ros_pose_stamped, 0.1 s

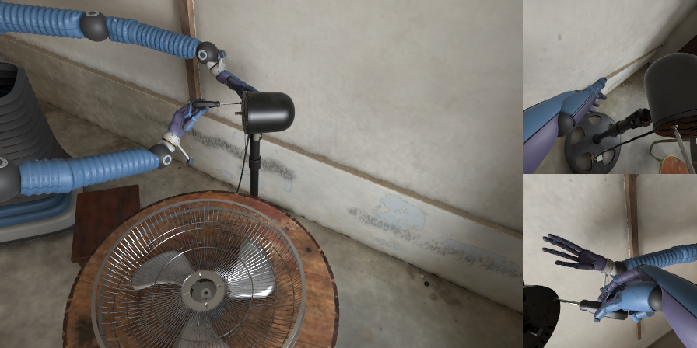R 915 -413 824, 80 -2 59, 4 100 -3, 16, tips 14 25 144, 24 53 142, 6 60 142, -9 35 58. L 1046 -357 763, -11 -87 -49, -88 -15 45, 5, tips 62 -120 84, 26 -137 132, -5 -143 138, -21 -132 135. Camera 766 -1476 1616, 23 65 -73, 96 -29 5
right_pose: {position: {x: 0.9152, y: -0.4131, z: 0.8238}, orientation: {x: -0.004, y: 0.450, z: -0.027, w: 0.893}}
right_gripper: {position: 0.0161}
right_thumb: {thumb_x: 0.0137, thumb_y: 0.0254, thumb_z: 0.1443}
right_index: {index_x: 0.0236, index_y: 0.0532, index_z: 0.1423}
right_middle: {middle_x: 0.0059, middle_y: 0.0597, middle_z: 0.1425}
right_ring: {ring_x: -0.0090, ring_y: 0.0354, ring_z: 0.0581}
left_pose: {position: {x: 1.0458, y: -0.3571, z: 0.7629}, orientation: {x: 0.725, y: -0.469, z: 0.221, w: 0.454}}
left_gripper: {position: 0.0049}
left_thumb: {thumb_x: 0.0619, thumb_y: -0.1200, thumb_z: 0.0837}
left_index: {index_x: 0.0264, index_y: -0.1365, index_z: 0.1324}
left_middle: {middle_x: -0.0053, middle_y: -0.1433, middle_z: 0.1380}
left_ring: {ring_x: -0.0206, ring_y: -0.1322, ring_z: 0.1352}

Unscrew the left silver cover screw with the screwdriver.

right_pose: {position: {x: 0.9173, y: -0.4127, z: 0.8299}, orientation: {x: 0.032, y: 0.463, z: -0.012, w: 0.886}}
right_gripper: {position: 0.0017}
right_thumb: {thumb_x: 0.0156, thumb_y: 0.0512, thumb_z: 0.1424}
right_index: {index_x: 0.0216, index_y: 0.0440, index_z: 0.1386}
right_middle: {middle_x: 0.0062, middle_y: 0.0437, middle_z: 0.1340}
right_ring: {ring_x: -0.0089, ring_y: 0.0346, ring_z: 0.0585}
left_pose: {position: {x: 1.0459, y: -0.3574, z: 0.7629}, orientation: {x: 0.725, y: -0.469, z: 0.221, w: 0.454}}
left_gripper: {position: 0.0051}
left_thumb: {thumb_x: 0.0615, thumb_y: -0.1208, thumb_z: 0.0835}
left_middle: {middle_x: -0.0049, middle_y: -0.1429, middle_z: 0.1385}
left_ring: {ring_x: -0.0208, ring_y: -0.1328, ring_z: 0.1355}
